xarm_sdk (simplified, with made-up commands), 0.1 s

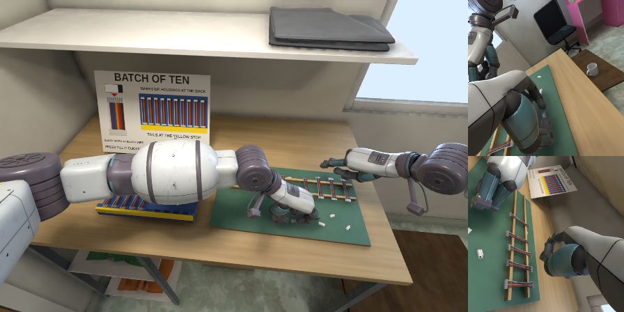R 653 -359 90, 42 -10 -90, 57 80 17, 0, tips 44 96 117, 40 136 150, 8 49 80. L 529 -171 22, 1 -7 -100, 2 100 -7, 9, tips 24 -37 133, 26 -79 135, 9 -54 93. Base. Head 0 46. Camera 202 0 631, 70 0 -72, 0 -100 0
right.set_servo_cartesian([652.7, -359.1, 89.8, 169.1, 23.0, 140.3])
right.set_gripper_position(0)
right.move_thumb(44.5, 95.8, 117.1)
right.move_index(40.0, 135.6, 149.8)
right.move_middle(7.7, 49.4, 80.4)
left.set_servo_cartesian([528.8, -171.1, 21.6, -176.1, 0.7, 178.8])
left.set_gripper_position(65)
left.move_thumb(24.2, -37.1, 133.1)
left.move_index(26.3, -79.3, 135.1)
left.move_middle(8.6, -54.1, 93.0)
base.move(0.0, 0.0, 0.0)
head.move(-0.1, 45.7)

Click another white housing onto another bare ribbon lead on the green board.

right.set_servo_cartesian([652.8, -358.9, 89.7, 169.1, 23.0, 140.3])
right.move_thumb(44.5, 96.3, 117.6)
right.move_index(39.9, 135.5, 149.9)
right.move_middle(7.7, 49.4, 80.3)
left.set_servo_cartesian([532.6, -176.1, 19.6, -176.0, 0.2, 179.3])
left.set_gripper_position(66)
left.move_thumb(24.2, -37.1, 133.0)
left.move_index(26.1, -78.9, 135.0)
left.move_middle(8.7, -54.1, 93.1)
base.move(0.1, 0.0, 0.0)
